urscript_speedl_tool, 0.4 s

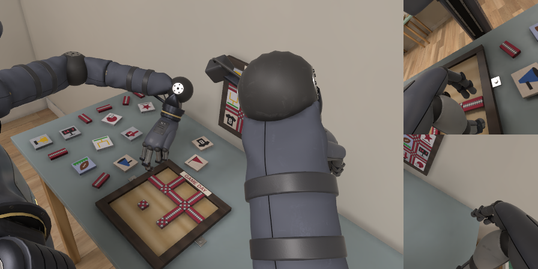R 153 343 335, 0 100 0, 78 0 62, 96, tips 15 -12 123, 21 106 124, 4 106 125, -13 107 122, -28 104 102. L -93 654 689, 0 100 0, 49 0 87, 43, tips 15 -18 125, 24 -75 126, 6 -76 126, -10 -41 65, -22 -40 58. Camera 721, 4 62 78, 100 -7 0

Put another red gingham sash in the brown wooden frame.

speedl(in_tool([0.000, 0.000, 0.000, 0.00, 0.00, 0.00]), a=5) # right
rq_move(0) # right
set_thumb([0.000, 0.000, 0.000]) # right
set_index([0.000, 0.000, 0.000]) # right
set_middle([0.000, 0.000, 0.000]) # right
set_ring([0.000, 0.000, 0.000]) # right
set_little([0.000, 0.000, 0.000]) # right
speedl(in_tool([0.246, 0.126, -0.002, 0.01, -0.01, -0.79]), a=5) # left
rq_move(141) # left
set_thumb([0.000, 0.000, 0.000]) # left
set_index([0.000, 0.000, 0.000]) # left
set_middle([0.000, 0.000, 0.000]) # left
set_ring([-0.001, 0.003, 0.002]) # left
set_little([0.002, 0.003, 0.003]) # left
